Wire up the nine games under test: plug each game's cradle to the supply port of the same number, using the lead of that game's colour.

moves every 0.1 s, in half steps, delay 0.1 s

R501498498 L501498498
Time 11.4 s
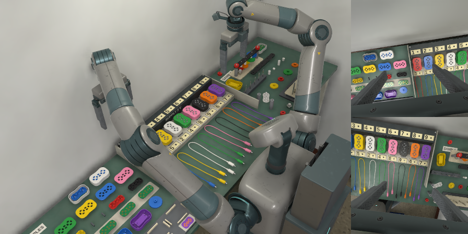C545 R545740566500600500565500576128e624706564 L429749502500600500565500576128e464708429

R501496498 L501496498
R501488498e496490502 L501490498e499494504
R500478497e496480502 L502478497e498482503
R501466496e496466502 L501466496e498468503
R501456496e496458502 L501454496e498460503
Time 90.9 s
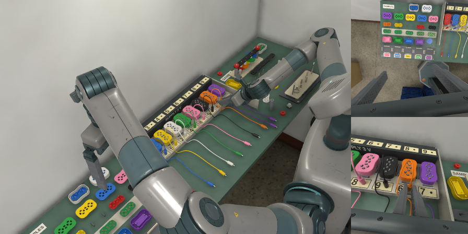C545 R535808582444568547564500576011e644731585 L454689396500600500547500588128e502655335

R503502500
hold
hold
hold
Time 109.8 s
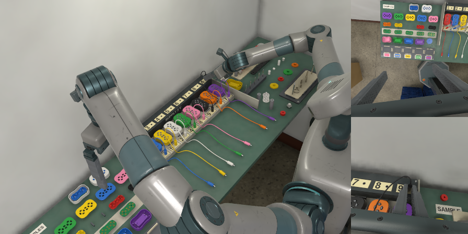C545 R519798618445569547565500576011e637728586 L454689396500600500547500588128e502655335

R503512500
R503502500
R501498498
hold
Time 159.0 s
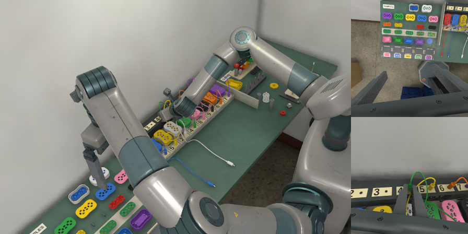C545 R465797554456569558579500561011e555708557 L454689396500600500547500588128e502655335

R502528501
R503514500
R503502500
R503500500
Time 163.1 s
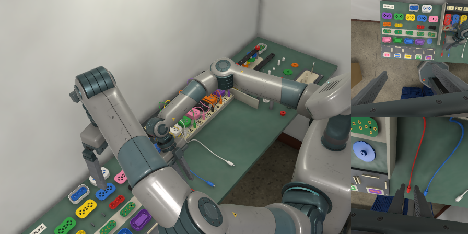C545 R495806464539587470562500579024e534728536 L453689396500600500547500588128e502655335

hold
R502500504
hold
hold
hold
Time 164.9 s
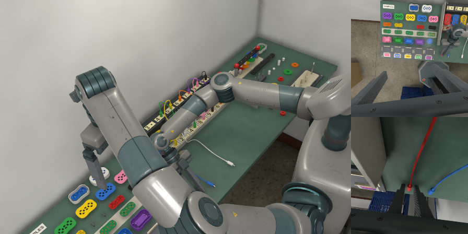C545 R506815456556570456562500579024e534744534 L453689396500600500547500588128e502655335

hold
hold
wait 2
R501484506509500512500
R496466512518500523500
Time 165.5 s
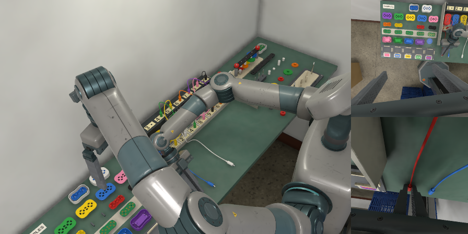C545 R506815456555572457562500579011e534743534 L453689396500600500547500588128e502655335

R488442523523502530500
R481426536524502531500
R471416556524502531500e518392526
R464410571526500529500e524394525
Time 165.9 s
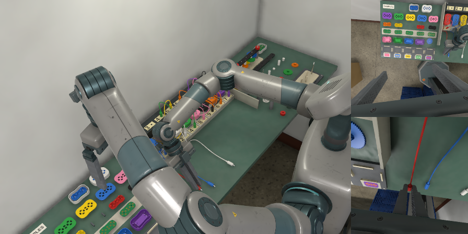C545 R502803462540586469562500578011e537726539 L453689396500600500547500588128e502655334

R459414584526500529500e528400523
R456420592526500529500e532408521
R454428598526500529500
R451434601524500531500
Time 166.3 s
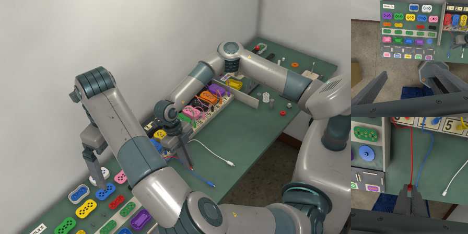C545 R495791475525595481563499578011e541712543 L453689396500600500547500588128e502655335

R449442604524500531500
R447446607524500531500
R445454609526500529500e532452517
R443458609527500530500
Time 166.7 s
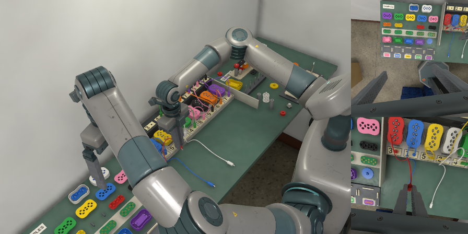C545 R485780496505600497563499578011e549699548 L453689396500600500547500588128e502655335

R440464610526502532500
R438470609526502532500
R435478609524500531500
R433486609526500532500
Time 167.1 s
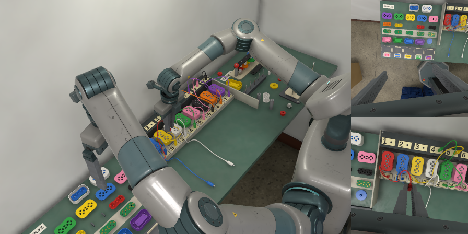C545 R473774515487598512564499577011e554694551 L453689396500600500547500588128e502655335

R431496608526500532500
R429510604526502532500e504514511
R432534597526502532500e497524508
R437556583526500532500
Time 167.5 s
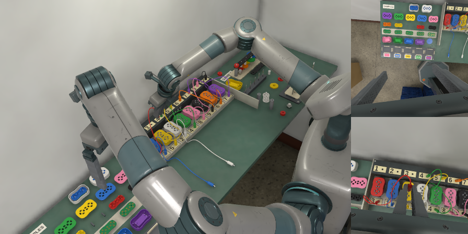C545 R461776534469591527564499577011e556696554 L453689396500600500547500588128e502655335

R455574556526500532500
R476580532526500532500
R492572511526500532500
R500554500523500530500
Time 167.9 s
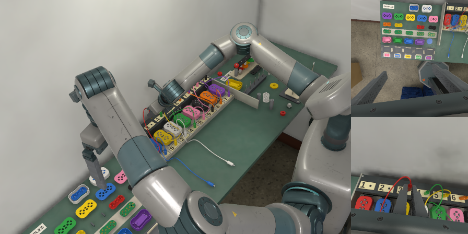C545 R454789542453578541565499576011e554703555 L453689396500600500547500588128e502656335

R502530497514500521500
R502512497507500510500
hold
hold
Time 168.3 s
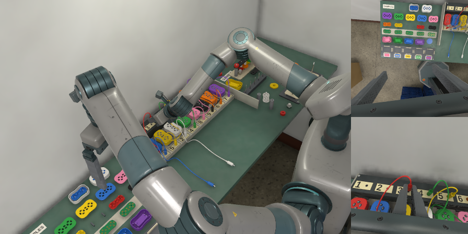C545 R454793541446571546565500576011e553707555 L453689396500600500547500588128e502655335

hold
R500506503
R500514503
R500518503
R502518501
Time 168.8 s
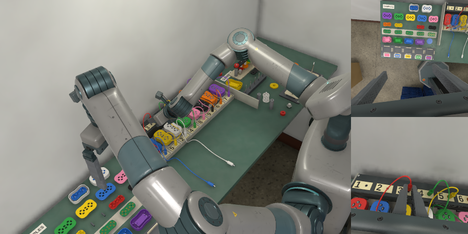C545 R454794541446571546565500576011e552708555 L453689396500600500547500588128e502656335

R502520501
R502522501
R502528501
R502534501
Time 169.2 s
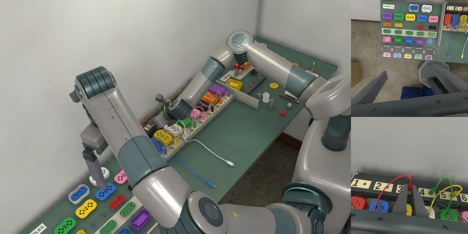C545 R454797541446570546565500576011e551711554 L454689396500600500547500588128e502655335

R502534501
R503524502
R503514502
R503502502
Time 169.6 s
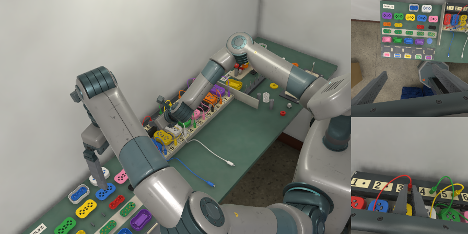C545 R454798541445569547565500576011e551712554 L454689396500600500547500588128e502655335

R503500502
hold
hold
R502500501500500500513
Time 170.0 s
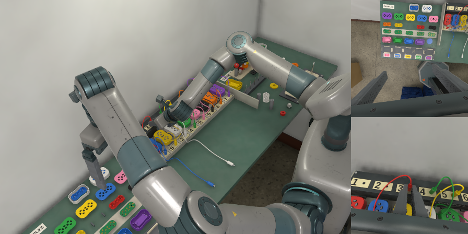C545 R454798541446570546565500576011e551711555 L453689396500600500547500588128e502656335

hold
hold
hold
R506496499498500499500
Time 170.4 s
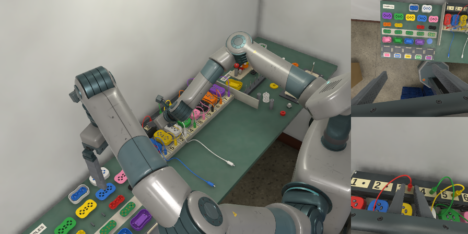C545 R454799542446571546565500576024e551711555 L453689396500600500547500588128e502656335

R513484492490500490500
R525468484481500478500
R540448470476500472500
R554432458474500468500
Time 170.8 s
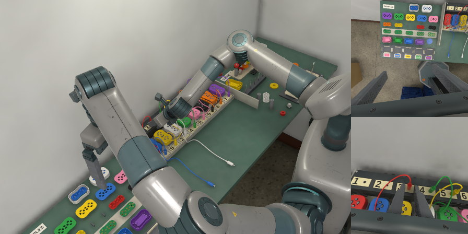C545 R456796540452577541565500576024e553706555 L453689396500600500547500588128e502655335

R571422449472498467500e529436504
R585418444472498467500e534440508
R601426443472500467500e540446513
R613440443472500467500e541462518
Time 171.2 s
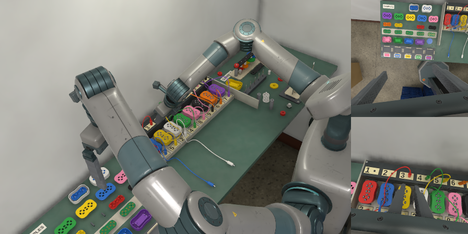C545 R466784532466589529564500577024e558697556 L453689396500600500547500588128e502655334

R623462447471500466500e544478525
R629484449471500466500e543494530
R631512453471500466500e538514533
R626534455472500467500e530528533
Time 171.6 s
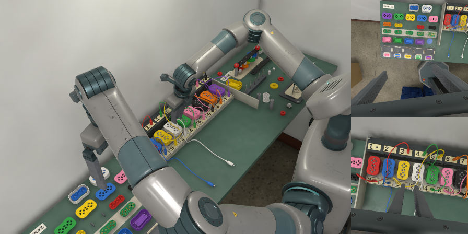C545 R489777521487598511564500577024e568692562 L453689396500600500547500588128e502656335

R622554454472500467500
R616568455474500465500
R609580452472498464500
R600584450474498465500e497570520
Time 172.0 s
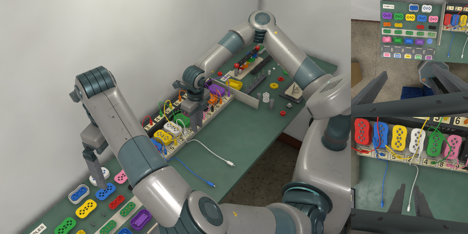C545 R510786513506600495564500577024e572700568 L453689396500600500547500588128e502655335

R586584452472500467500e492576517
R574576455472500467500e487576510
R558564463472500467500e484576505
R543550470473500470500e483566500
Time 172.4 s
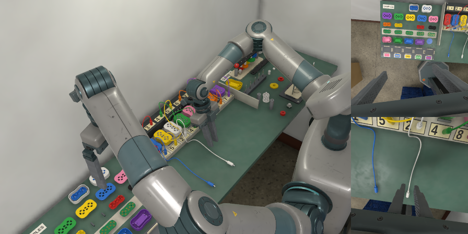C545 R524800505526594479563500577024e570713570 L453689396500600500547500588128e502655334

R524528481481500478500e487544498
R512512491e490526497
hold
hold
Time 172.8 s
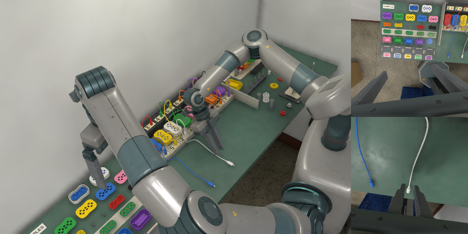C545 R528806502538587469563500577024e568719570 L453689396500600500547500588128e502655334

hold
R525510484491500488500
R544520468482500477500
R556532459474500468500
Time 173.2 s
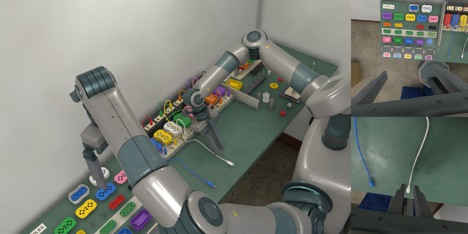C545 R529806501539586468563500577024e568720570 L453689396500600500547500588128e502655334

R550534460474498468500
R540534470480500477500
R526530479e492536494
R514520491497500498500
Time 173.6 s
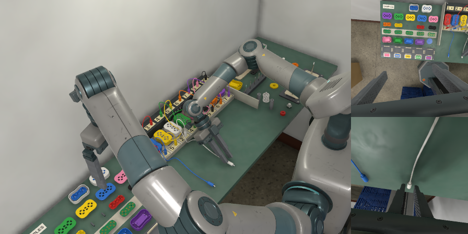C545 R538813494554571456563500578024e567733569 L453689396500600500547500588128e502655334

R506512495
hold
hold
R503502500500500500475
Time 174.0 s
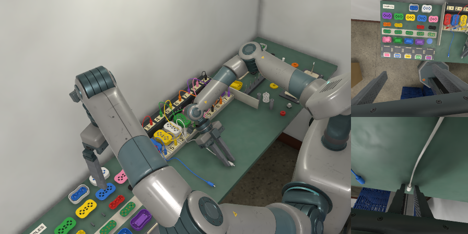C545 R539815493555571456563500578025e566733569 L453689396500600500547500588128e502655335

hold
hold
hold
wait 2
R496486502509500512500
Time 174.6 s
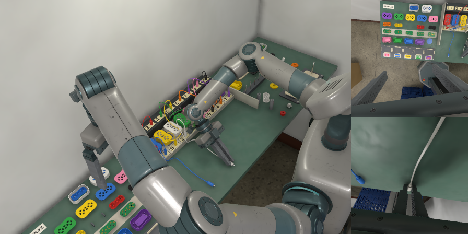C545 R539815493555571456563500578011e566733569 L453689396500600500547500588128e502655335

R489468504517500520500
R476442509524500528500
R462426514524500531500e507412500
R440416520524500531500e498404489
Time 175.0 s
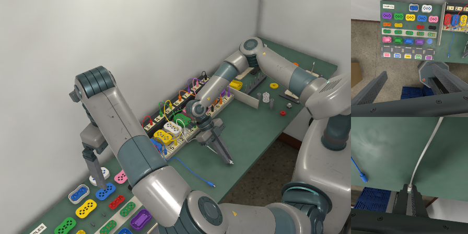C545 R536809494546581463563500578011e568722569 L453689396500600500547500588128e502655334

R424412525524502531500
R410416527526502529500
R400420527526500529500
R396428529526500529500
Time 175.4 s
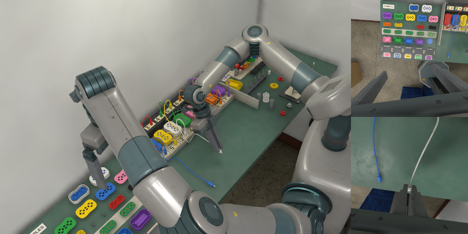C545 R522794499529593476563500577011e566707565 L453689396500600500547500588128e502656335

R392434531526500532500e473438462
R388442533526500532500e473442460
R386448535526500532500e471450458
R384454538524500531500e468464459
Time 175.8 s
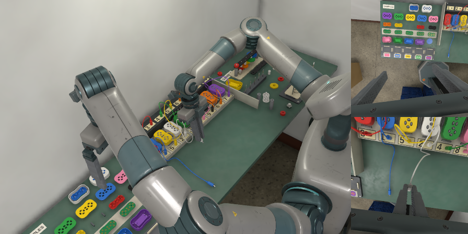C545 R503783504512599491563499577011e561696559 L453689396500600500547500588128e502656335

R383458539526500532500e468470459
R380464543526500532500e467476458
R380472543526500532500e466484459
R379478547526500532500e464492461
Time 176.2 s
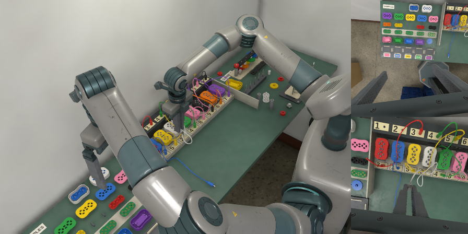C545 R481776511494600507564499577011e555692551 L453689396500600500547500588128e502656335

R381486548525500534500e462500461
R381498551526500532500e462508461
R385512553526500532500
R392536554526500532500
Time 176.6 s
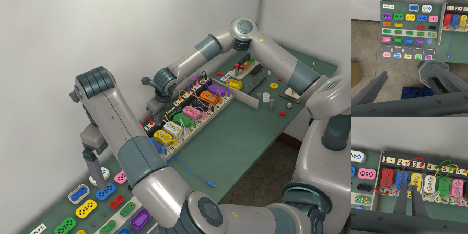C545 R462774519478595520564499577011e551691546 L453689396500600500547500588128e502655334

R407558550525500534500
R436576539525500534500
R464580525526500532500
R488572509526500532500
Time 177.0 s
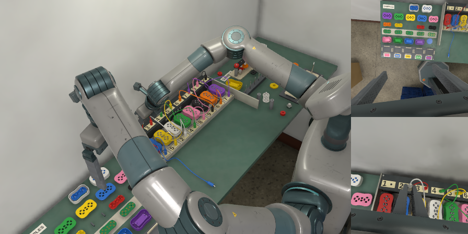C545 R444784528459584536565499576011e543699541 L453689396500600500547500588128e502655334

R500554500524500531500
R504532498516500522500
hold
hold
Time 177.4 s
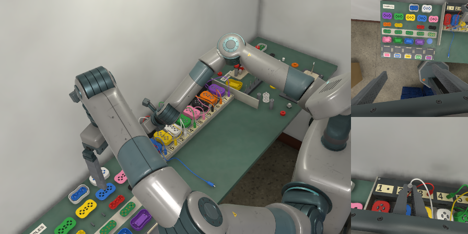C545 R443793528446571546565500576011e541704540 L453689396500600500547500588128e502655334

hold
hold
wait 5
R503504500
R502512501
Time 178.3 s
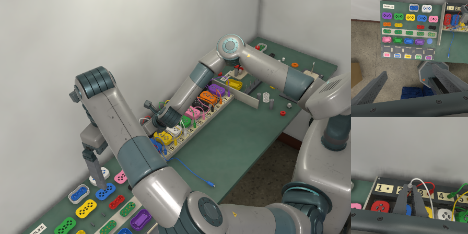C545 R443793528446570546565500576011e541704540 L453689396500600500547500588128e502655334

R502516501
R502516501
R502518501
R502522501
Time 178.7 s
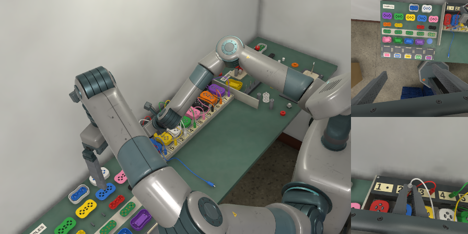C545 R443796529446570546565500576011e540706540 L453689396500600500547500588128e502655335

R503528500
R503534500
R502534501
R502528501
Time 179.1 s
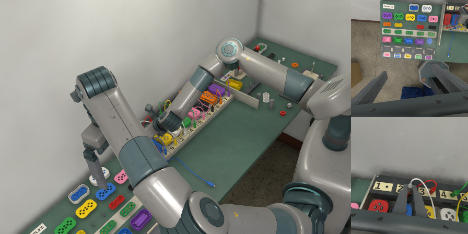C545 R443798529445569547565500576011e540708540 L454689395500600500547500588128e502655335

R503512500
R503502500
R503500500
R503498500
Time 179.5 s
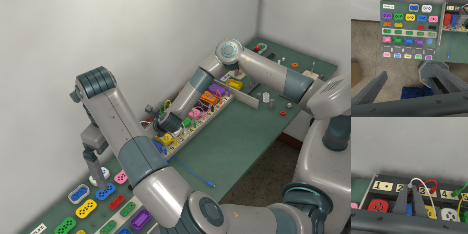C545 R443798529446570547565500576011e540708540 L453690396500600500547500588128e502656335

hold
hold
hold
R503498500500498500513
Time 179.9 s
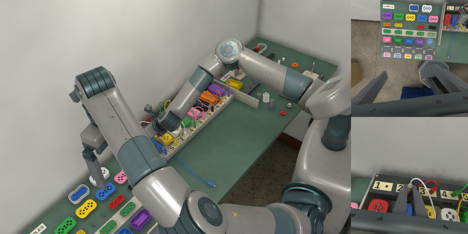C545 R443798529446570546565500576011e540708540 L453689396500600500547500588128e502655335

hold
hold
hold
R506496499497500498500
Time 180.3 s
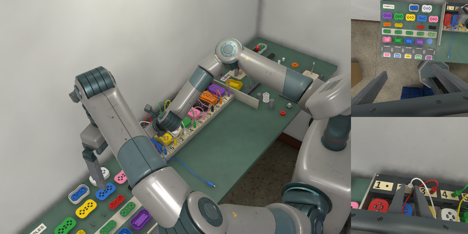C545 R443798528446570546564500577024e540708540 L453689396500600500547500588128e502655334

R515486494491500488500
R525470484481500478500
R540448470476500472500
R552434457474500468500e522444504
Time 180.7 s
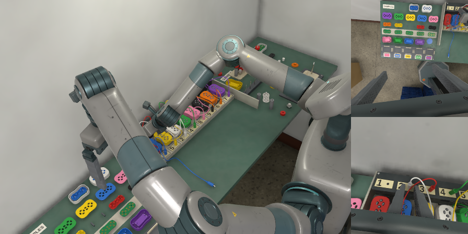C545 R446794526453579540564500577024e542703541 L453689396500600500547500588128e502655334

R567422445472498467500
R575420437472498467500
R586426429472498467500
R594438425474498465500
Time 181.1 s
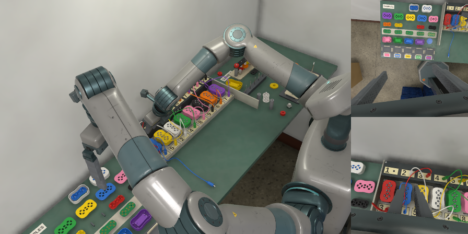C545 R458781515470592525564500577024e547693543 L453689396500600500547500588128e502655335

R599460422474498465500
R603484420474498465500e510494507
R603512420472498467500e503512510
R603534420471498466500e494530511
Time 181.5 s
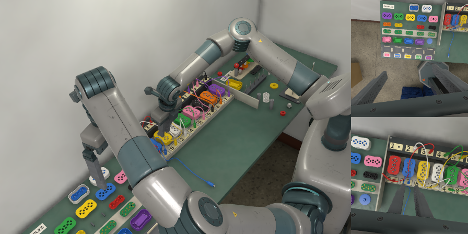C545 R473776503486598512562499578024e549690544 L453689396500600500547500588128e502655335

R599556425472498464500
R594568428474498465500
R587580431474500465500
R582584434474500465500
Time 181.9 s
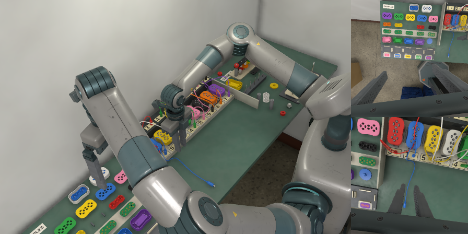C545 R490786490507600495561500579024e548696546 L453689396500600500547500588128e502655335

R575582441472498467500
R567576448472498467500e480588503
R554562458472498467500
R541548468474498468500
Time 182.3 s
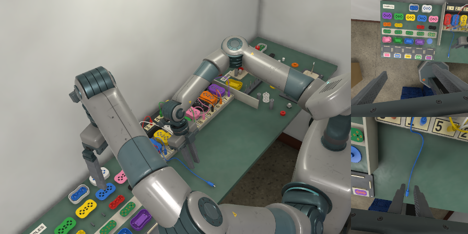C545 R502800479527594480561500580024e545711548 L453689396500600500547500588128e502656335

R524528481481500478500
hold
R506502499
hold
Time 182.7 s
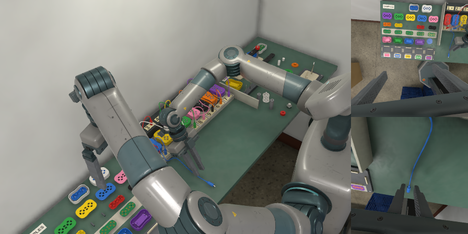C545 R506805476539587470560500580024e543722548 L453689396500600500547500588128e502656335

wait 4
R502500501
hold
hold
R522508484491498488500
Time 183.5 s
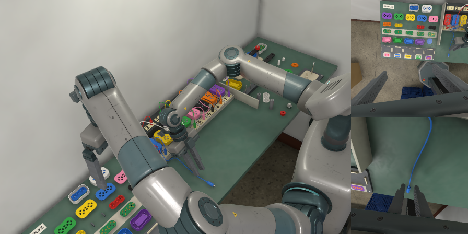C545 R506806476538587470561500580024e543722548 L453689396500600500547500588128e502656335

R543518470481498476500
R554530461475498466500
R552534464475500466500
R540534473484500475500
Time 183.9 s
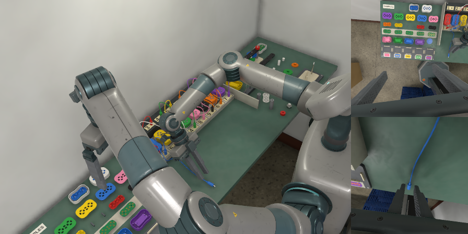C545 R512809471551578462560500580024e542733547 L453689396500600500547500588128e502656335

R528530483
R514520491e496518492
R508512496e496504495
hold
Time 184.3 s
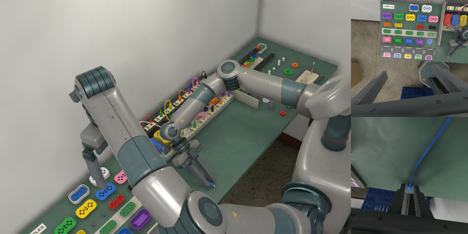C545 R517814468557571458560500580024e542738546 L453689396500600500547500588128e502655334

hold
R502502501
R502502501500500500476
hold
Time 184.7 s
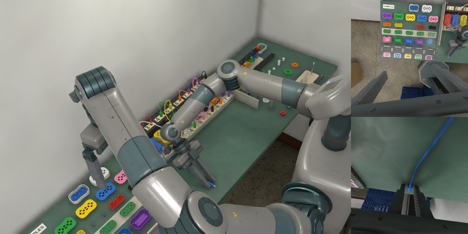C545 R517815468557571458560500580024e542738546 L453689396500600500547500588128e502655335

hold
hold
hold
hold
R501486506510502510500
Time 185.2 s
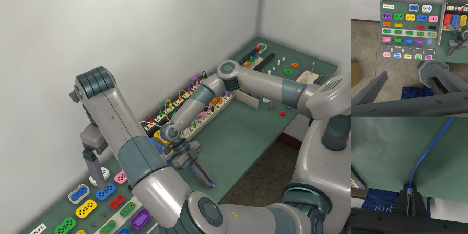C545 R517815468557571458560500580011e542738546 L453689396500600500547500588128e502655335

R493468510522504521500
R481442516528504529500
R467424520529506532500
R446412532529506532500e503388492
